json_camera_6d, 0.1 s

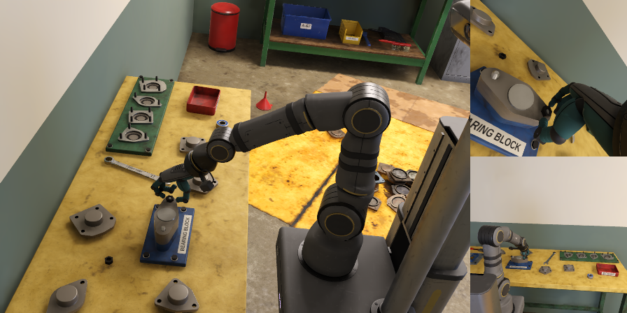R -157 106 1145, -13 80 59, -97 -23 10, 15, tips 14 20 90, 14 59 92, 5 36 62. Base. Camera 836, 11 -81 -58
{"arm": {"position": [-0.157, 0.106, 1.145], "rotation": [-0.213, 0.554, -0.805, -0.968, -0.231, 0.097], "gripper": 0.015, "thumb": [0.014, 0.020, 0.090], "index": [0.014, 0.059, 0.092], "middle": [0.005, 0.036, 0.062]}, "base": [0.000, 0.000, 0.000]}

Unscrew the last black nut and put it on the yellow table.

{"arm": {"position": [-0.157, 0.105, 1.145], "rotation": [-0.502, 0.462, -0.731, -0.855, -0.392, 0.340], "gripper": 0.015, "thumb": [0.014, 0.020, 0.090], "index": [0.014, 0.060, 0.091], "middle": [0.005, 0.036, 0.062]}, "base": [0.000, 0.000, 0.000]}
